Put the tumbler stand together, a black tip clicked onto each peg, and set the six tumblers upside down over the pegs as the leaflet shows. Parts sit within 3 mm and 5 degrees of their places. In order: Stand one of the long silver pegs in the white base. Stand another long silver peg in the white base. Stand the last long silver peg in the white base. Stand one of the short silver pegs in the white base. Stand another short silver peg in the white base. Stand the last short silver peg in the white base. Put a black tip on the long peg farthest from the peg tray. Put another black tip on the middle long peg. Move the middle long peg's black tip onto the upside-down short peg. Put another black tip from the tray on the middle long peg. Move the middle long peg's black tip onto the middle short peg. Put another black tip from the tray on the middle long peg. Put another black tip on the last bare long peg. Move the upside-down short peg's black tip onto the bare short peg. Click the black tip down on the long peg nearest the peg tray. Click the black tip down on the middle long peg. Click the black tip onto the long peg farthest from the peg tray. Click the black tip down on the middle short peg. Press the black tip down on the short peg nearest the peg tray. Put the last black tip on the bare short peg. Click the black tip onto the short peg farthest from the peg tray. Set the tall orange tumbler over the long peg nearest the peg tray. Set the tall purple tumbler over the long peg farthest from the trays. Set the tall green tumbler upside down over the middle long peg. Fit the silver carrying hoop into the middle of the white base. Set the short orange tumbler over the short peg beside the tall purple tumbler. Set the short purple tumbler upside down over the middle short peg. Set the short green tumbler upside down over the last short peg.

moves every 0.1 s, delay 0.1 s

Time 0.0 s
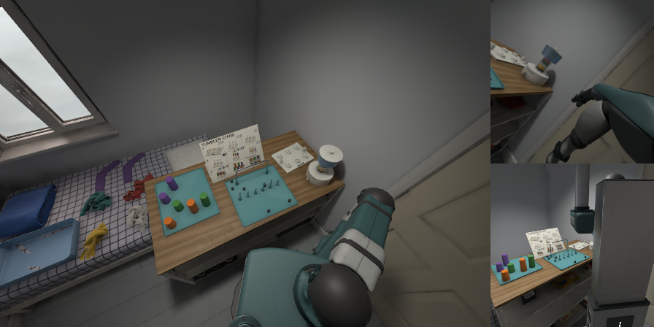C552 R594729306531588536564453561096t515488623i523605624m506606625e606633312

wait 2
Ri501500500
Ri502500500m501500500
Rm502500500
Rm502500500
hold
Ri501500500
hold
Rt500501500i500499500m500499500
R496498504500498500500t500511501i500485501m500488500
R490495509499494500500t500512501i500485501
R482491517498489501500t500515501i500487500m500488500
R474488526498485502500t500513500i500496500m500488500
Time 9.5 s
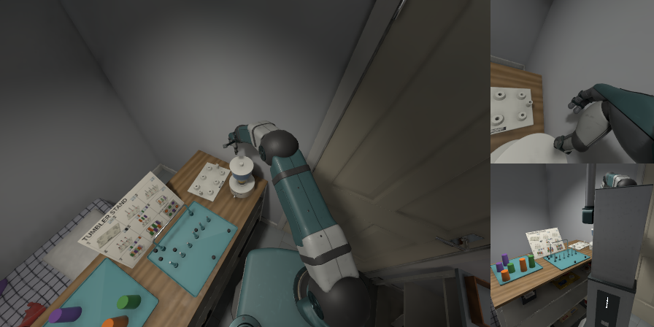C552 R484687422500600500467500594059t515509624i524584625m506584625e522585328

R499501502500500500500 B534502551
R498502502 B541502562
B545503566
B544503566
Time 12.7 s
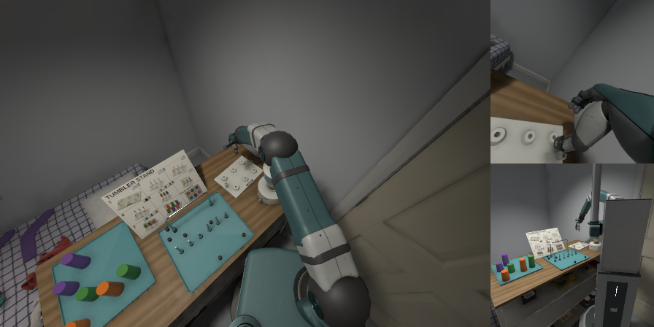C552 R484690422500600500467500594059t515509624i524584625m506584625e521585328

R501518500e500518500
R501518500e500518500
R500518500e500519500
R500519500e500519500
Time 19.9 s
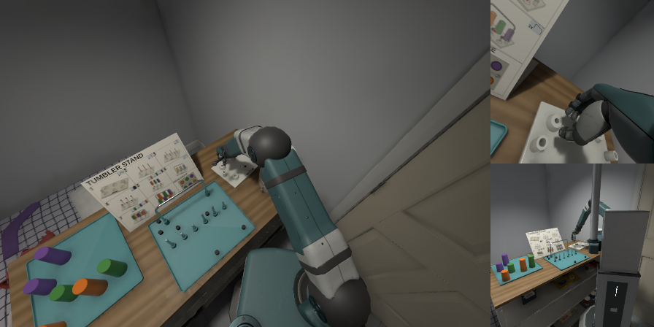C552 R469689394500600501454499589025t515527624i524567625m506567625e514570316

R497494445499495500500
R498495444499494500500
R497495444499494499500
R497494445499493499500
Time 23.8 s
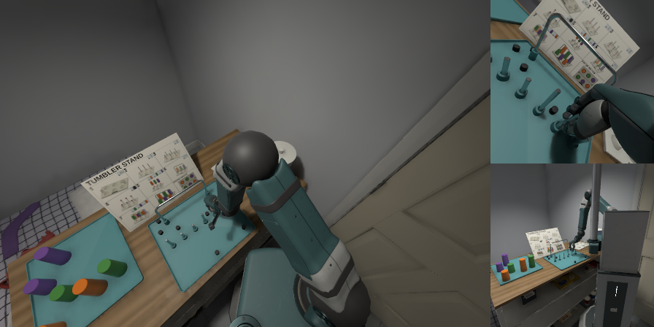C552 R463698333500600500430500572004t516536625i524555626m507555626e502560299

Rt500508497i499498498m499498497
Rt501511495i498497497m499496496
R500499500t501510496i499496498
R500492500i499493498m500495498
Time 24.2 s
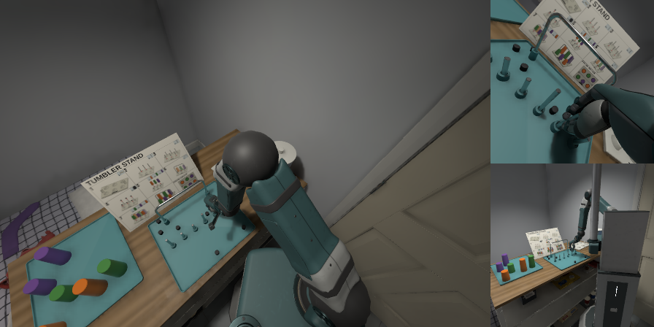C552 R463698333500600500430500572001t516539624i524555625m506554625e502560299

R501484501
R502478507500501500500
R504476516500503500500
R507473530500506500500
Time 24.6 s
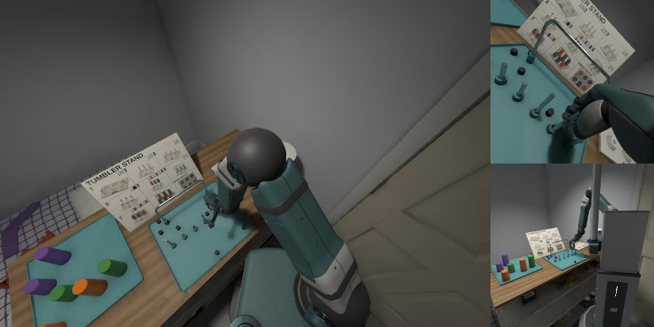C552 R464692334500600500431500572000t516539623i525554626m506553625e505556297

R510471542500508500500
R512473548500509500500
R514477550500509500500
R517484552500509500500
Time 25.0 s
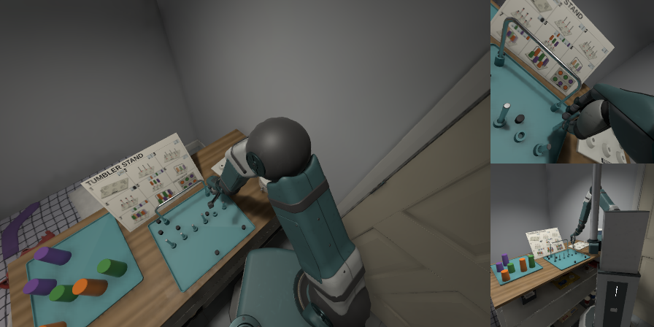C552 R467681350500600500439500579000t516539623i525553626m506553625e513550297

R519491553500509500500
R521497554500509500500
R522500554500509500500
R522500554501508500500
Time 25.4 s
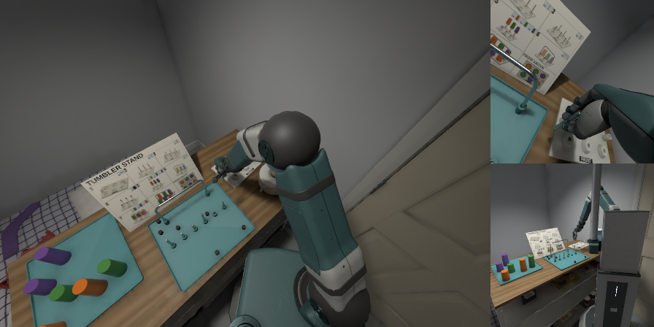C552 R475676375500600499452501588000t516539623i525553626m506553625e519555306

R521498554501507500500
R520496554501507500500
R519496554501507500500
R518498554501506500500
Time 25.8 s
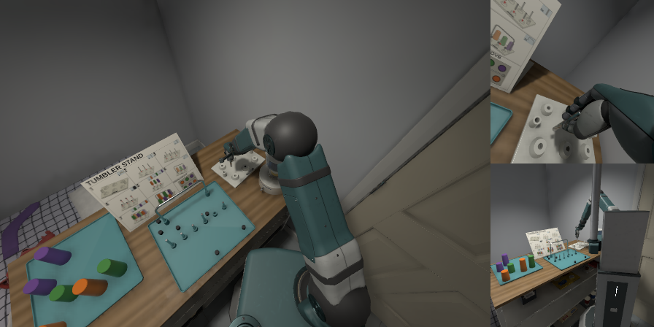C552 R482675395500600499460501592000t516539623i525553626m506553625e522560313

R518502554501506500500
R518508553500506500500
R518513552501505500500
R517517548501504500500
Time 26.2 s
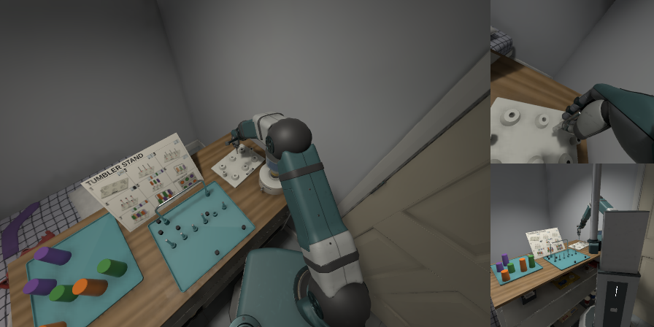C552 R489676418500600499469501595000t516539623i525553626m506553625e525573323

R515519541501504500500
R510519527
R504517513
R501512503
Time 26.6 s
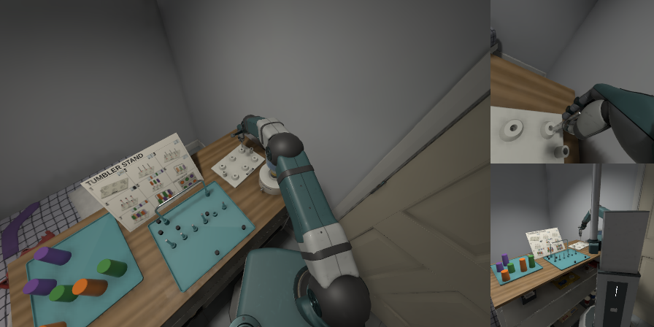C552 R495685435500600499474501597000t516539623i525553626m506553625e527594332

R500508500
hold
hold
hold
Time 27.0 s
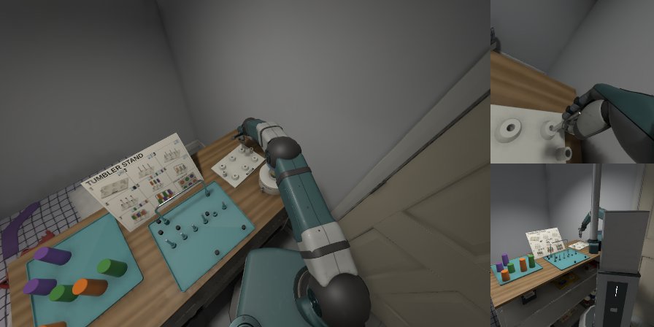C552 R495688436500600500474501597000t516539623i525553626m506553625e527595333

hold
hold
R499504501
R497508502
R497509501
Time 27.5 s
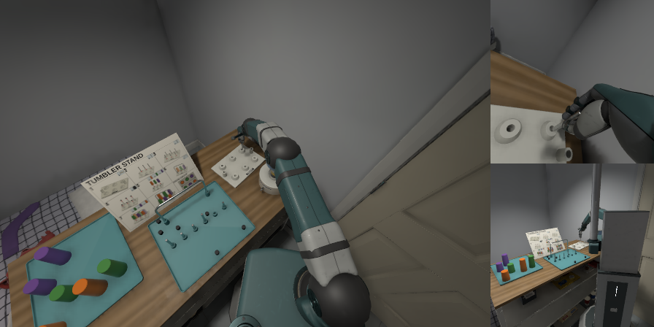C552 R495689436500600500474500597000t516539623i525553626m506553625e527596333

R499508500
R501508499
R503509498
R502507498
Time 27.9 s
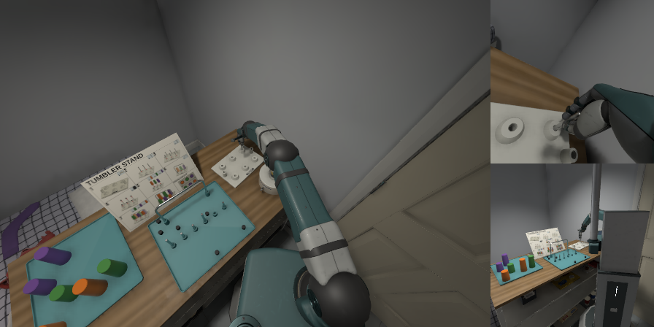C552 R495693436500600500474500597000t516539623i525553626m506553625e526599333

R501505499
hold
hold
hold
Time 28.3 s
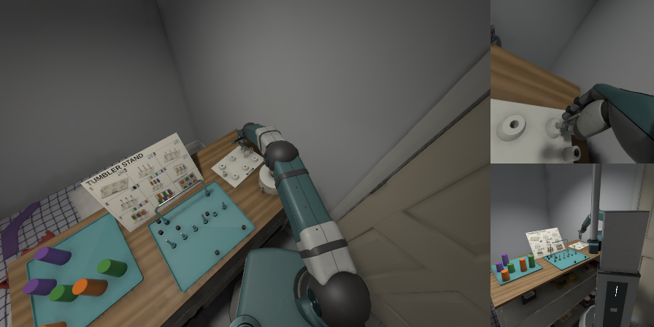C552 R495695435500600500474500597000t516539623i525553626m506553625e526600333

Rt500507498i498497498m500497499
Rt500499500i500503500m500504500
Rt499491500i500510500m500511500
Rt499488501i501511501m500512501
Ri499510500m500511501
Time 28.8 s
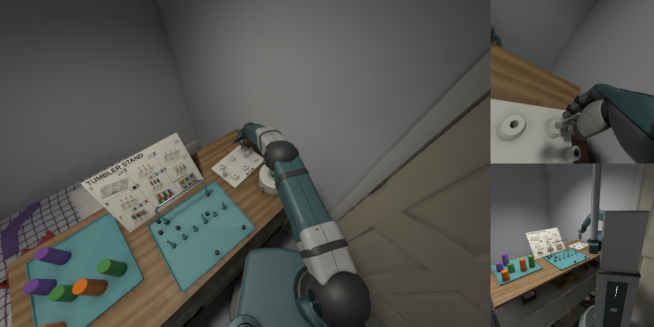C552 R495695435500600500474500597009t515535624i525559625m506559625e526600333

Ri499505500m500505501
Rm500502500
hold
R500495500
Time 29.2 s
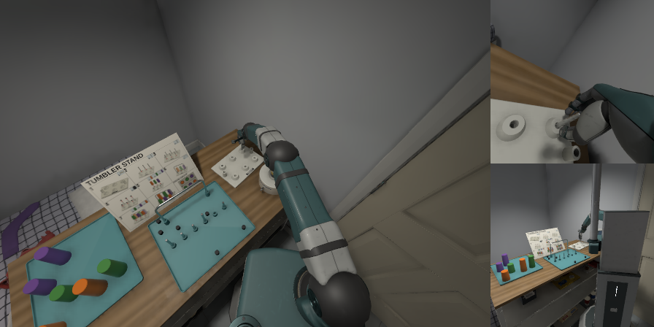C552 R495695435500600500474500597024t515527625i524566626m506567626e526600334

R500485500
R500475500
R500470499
R498471492
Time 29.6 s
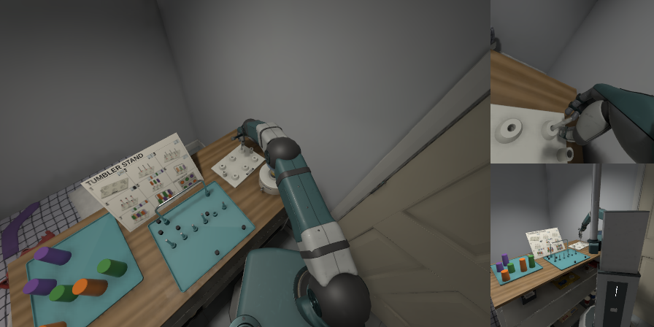C552 R495686435500600500474500597025t515527625i524566626m506567625e527594332

R493477480500498500500
R488481467500497500500
R484483456500496500500
R482486450499495500500
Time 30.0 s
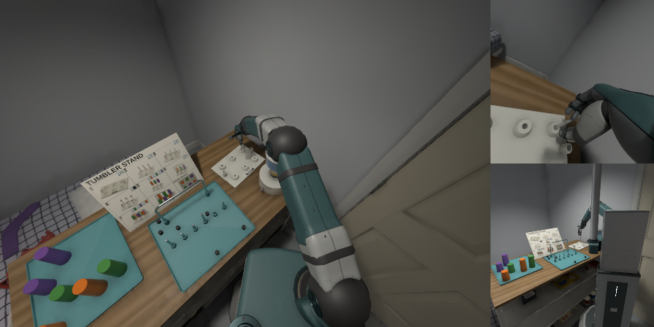C552 R492678425500600501471499596025t515527625i524566626m506567625e526582328

R481489447499494500500
R481493447499494500500
R480497446499493500500
R480501446499493500500
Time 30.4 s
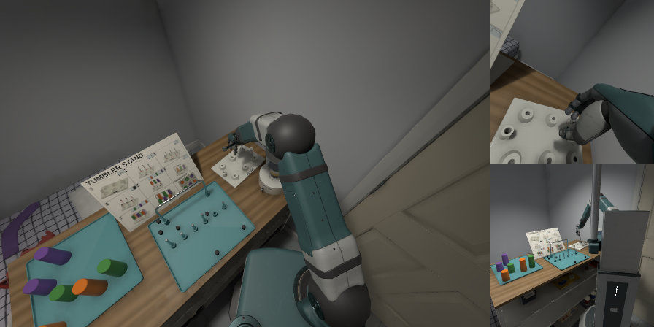C552 R484674403500600501463499593025t515527625i524566626m506567625e523565317

R481504446499493500500
R481506446499493500500
R481507446499492500500
R480507446499492500500
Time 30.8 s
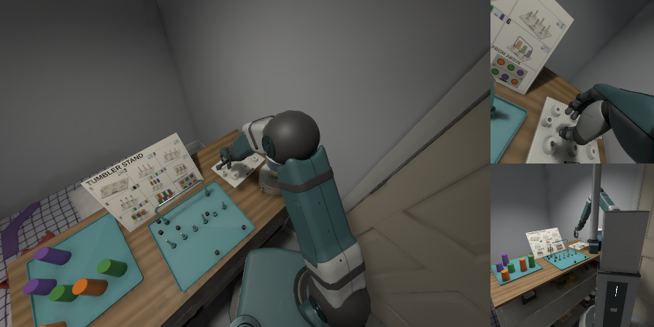C552 R476675380500600501453499588025t515527625i524566626m506567625e520556307

R480506445499491500500
R480505446499490500500
R479505446499490500500
R476506447499489500500
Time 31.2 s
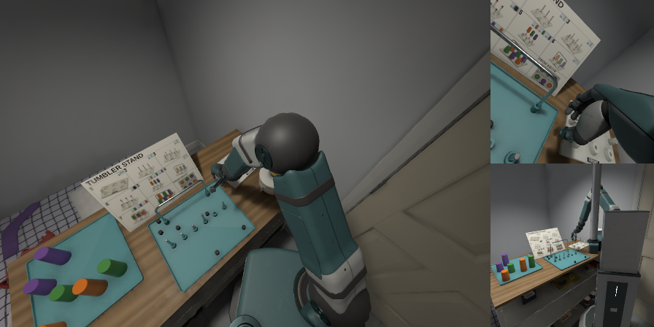C552 R468678355500600500440500580025t515527625i524566626m506567625e515550297

R475507448499489500500
R474507449500489500500
R474507451500488500500
R477506458500490500500
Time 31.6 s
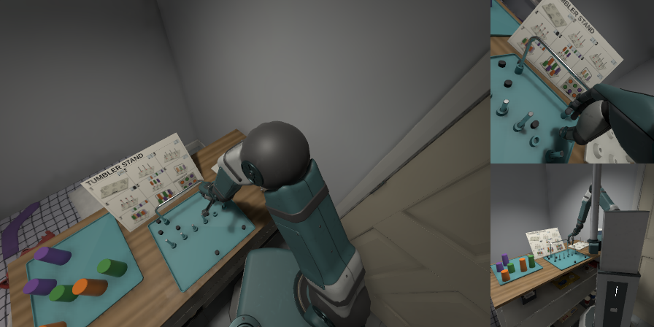C552 R459680337500600500429500571025t515527625i524566626m506567625e511549292

R483505469499493500500
R489503480499496500500
R493501488
R496500494500499500500
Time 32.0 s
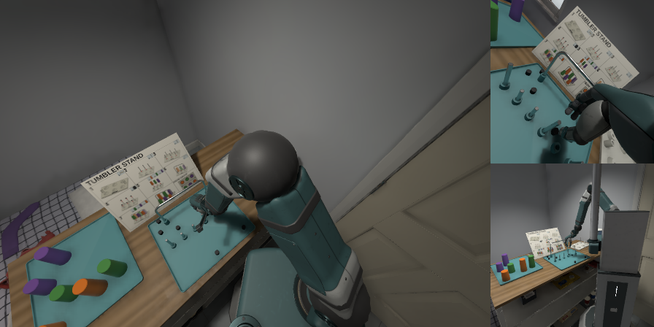C552 R453682325500600500423500563025t515527625i524566626m506567625e506549287

R498500497
hold
R500500499500500500500
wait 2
R501509500
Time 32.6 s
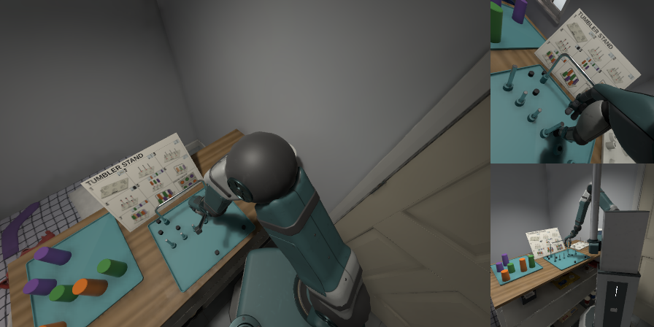C552 R452682324500600500422500563025t515527625i524566626m506567625e505549287

R502518500
R501525501
R500528501
R500525500
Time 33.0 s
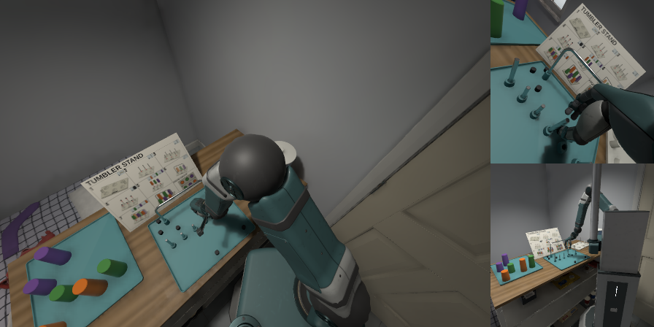C552 R453689324500600500422500563025t515527625i524566626m506567625e502554290

R500518500
R500510500
R501505500
R501503500
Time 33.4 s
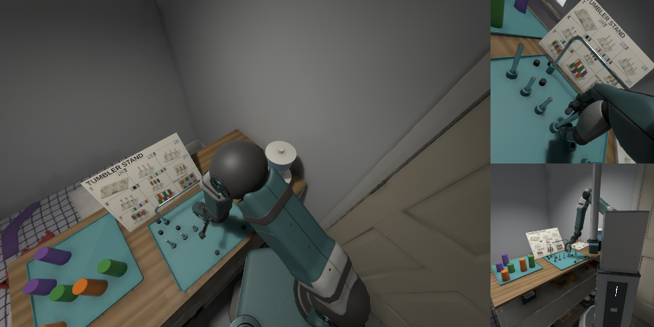C552 R453697324500600500422500563025t515527625i524566626m506567625e497560293

R500501500
hold
hold
Rt500506500i500494500m500495500
hold
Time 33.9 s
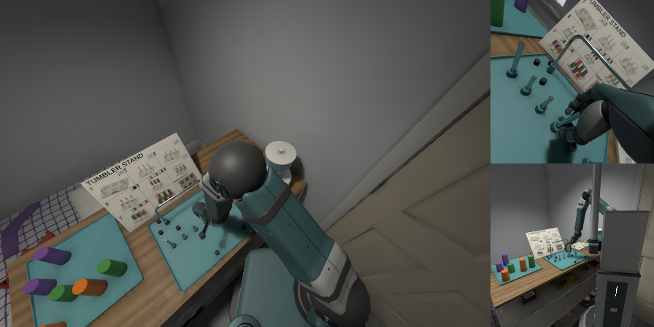C552 R453698324500600500422500563024t515527625i524566626m506567625e497560294

Rt500506500i500494500m500495500
Rt500505500i500494500m500495500
Rt500505500i500494500m500495500
Rt500505500i500493500m500495500
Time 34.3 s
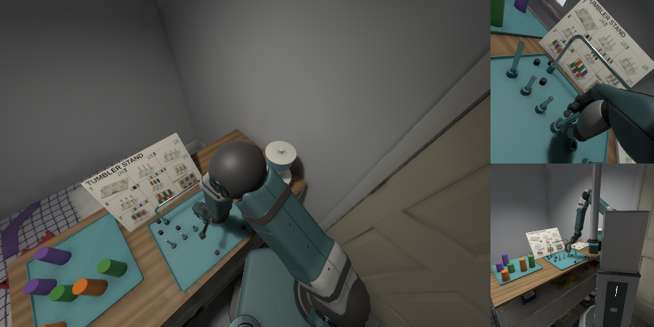C552 R453698324500600500422500563010t515534625i524559626m506560626e497560294

Rt500505500i500493500m500494500
Rt500505500m500495500
Rt500503499i499497499m500499499
Rt501507497i499496498m500498498
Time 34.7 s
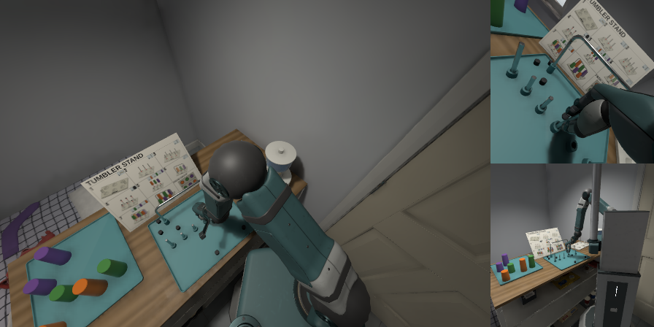C552 R453698324500600500422500563002t515537625i525553627m506555626e497560294

Rt501511496i498496498m500496497
Ri499498498
R500499500t502509497i500501499m500497498
R500492500
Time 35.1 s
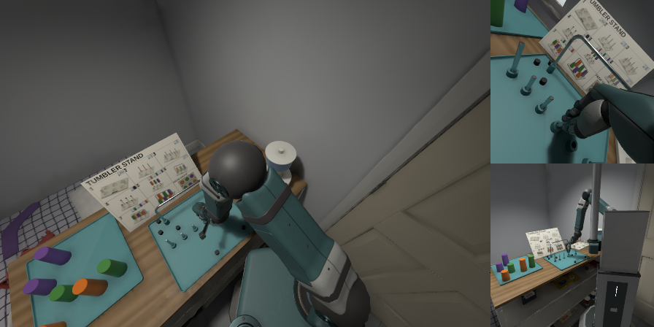C552 R453698324500600500422500563000t514538625i523549625m506556625e497560294

R501485501
R504480505500501500500
R508478511500503500500
R514477524500507500500t503510497i500500499m499495498
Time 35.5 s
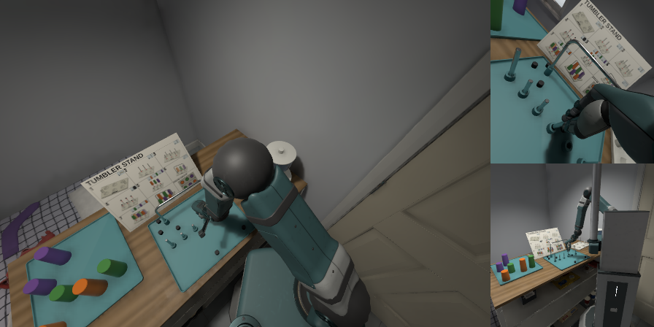C552 R453692325500600500423500563000t514538624i523549625m507556625e500556292

R521478535500510500500t503511497i500500499
R524479542500511500500t503511496i500500499
R525482544500511500500t502512496i500499499m500493497
R524487547500511500500
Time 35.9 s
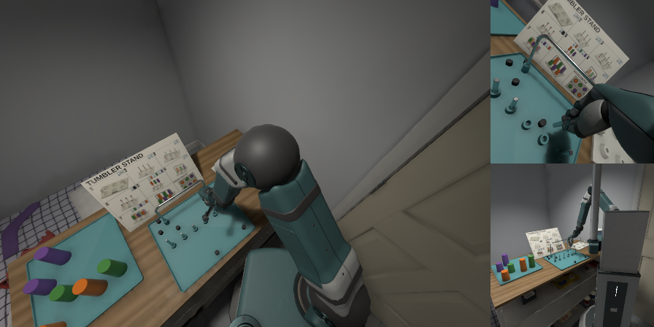C552 R461683338500600500431500573000t515539624i523549625m506556625e509551293

R523491550500510500500m500492497
R519493552501509500500
R516494553501509500500i500503501
R514494553500508500500
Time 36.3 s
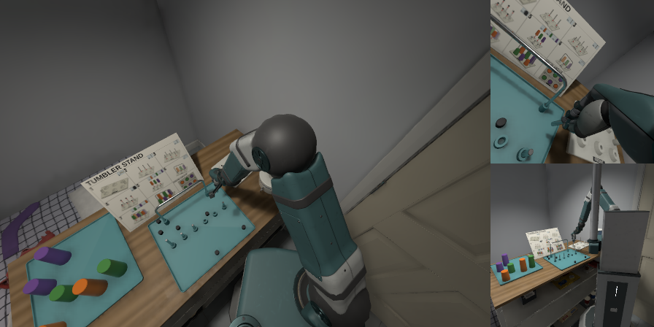C552 R470678361500600500444500583000t515541624i523547624m506556626e516552301

R513494553500507500500
R512496553501507500500i499497499m500493497
R512499553501506500500
R512502553501506500500
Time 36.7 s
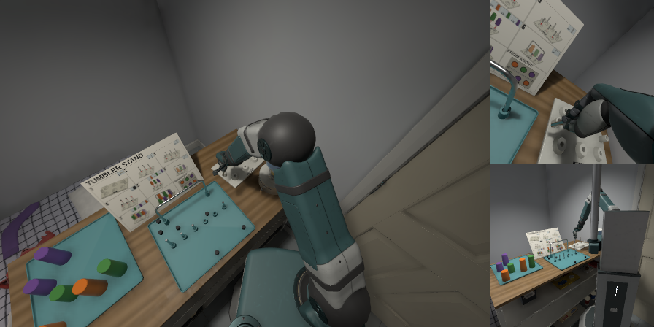C552 R474677381500600500453500588000t515541624i523548625m506557626e518557307

R511504552501506500500
R511508552501505500500
R510510551501505500500
R509512546501504500500
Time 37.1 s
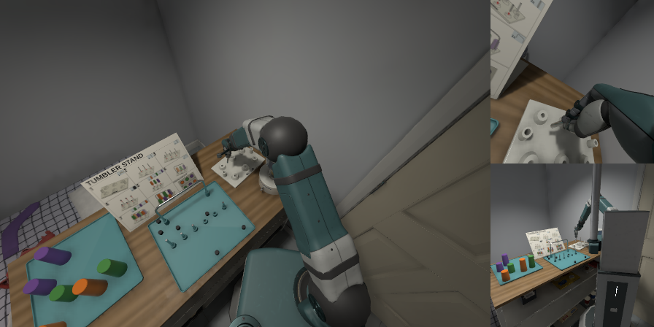C552 R479679406500600500461500592000t514541624i523547625m506557626e520571320

R508513538501503500500
R505515524501502500500
R502514510
R501511502t502509497
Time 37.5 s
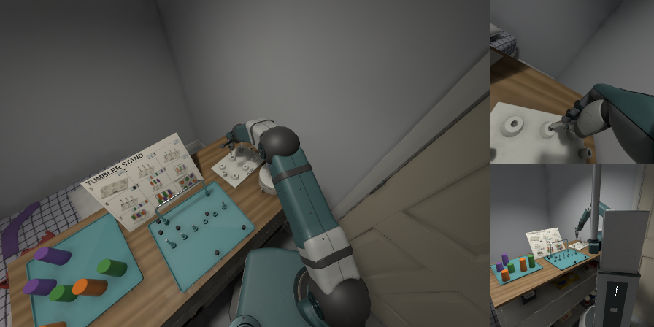C552 R481684419500600499465501594000t514541624i523547625m506557626e520581326

R500506500t501506498i500499499m500494497
hold
hold
Ri500501500
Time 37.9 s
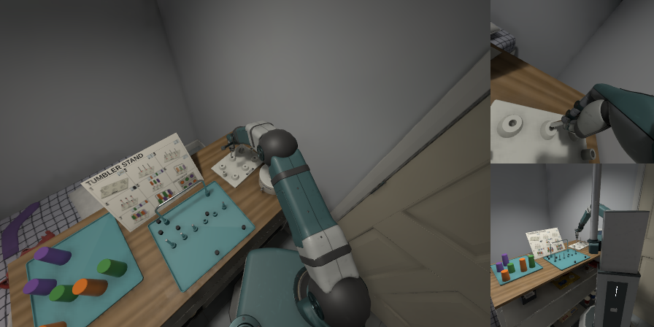C552 R481688419500600500465500594000t514540624i523546624m506557626e520583327

hold
hold
R500500500501498499500
R499501499502495497500
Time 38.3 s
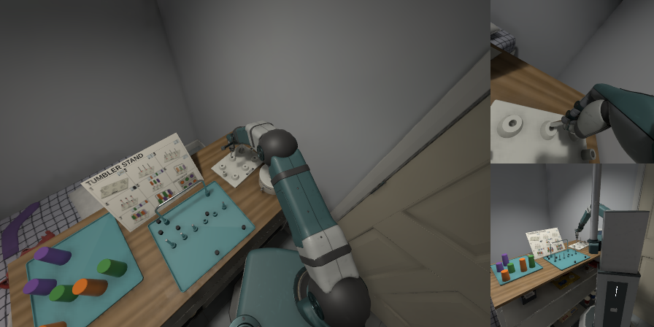C552 R481687419500600500465500594000t514540624i523546624m506557626e520583327

R499501498502493495500
R498501498503492495500
R498501499503491495500m500493497
R498501499503491494500
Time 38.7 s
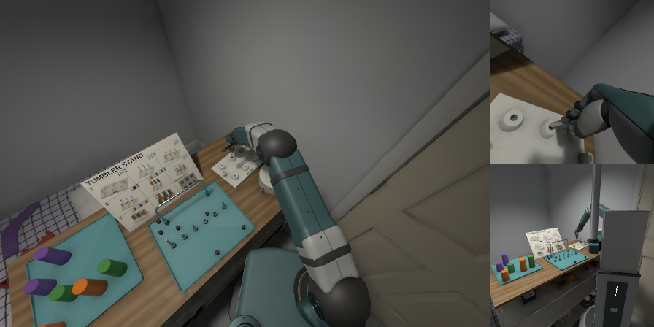C552 R481688419506600505455499589000t514540624i523546624m506557626e520583326

R498502498503491495500
R498502498503492495500m500494497
R499501498503492495500
R499501499503492495500
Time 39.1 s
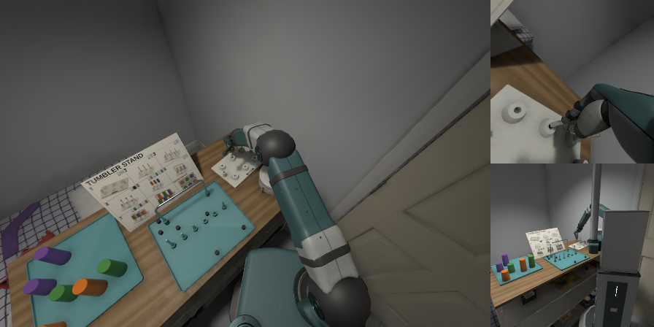C552 R480689419514599510444499583000t514540624i523546624m506557626e519583326

R499501499503493496500
R499501499502495497500
R499500499501497498500
hold
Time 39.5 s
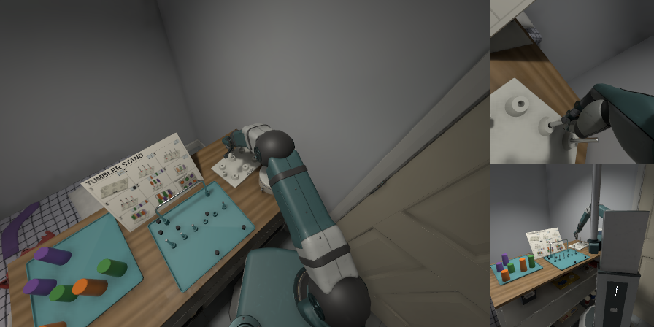C552 R480689419518597515437500578000t514540624i523546624m507557626e518583326

hold
hold
R501502501
R501505501
R501507501
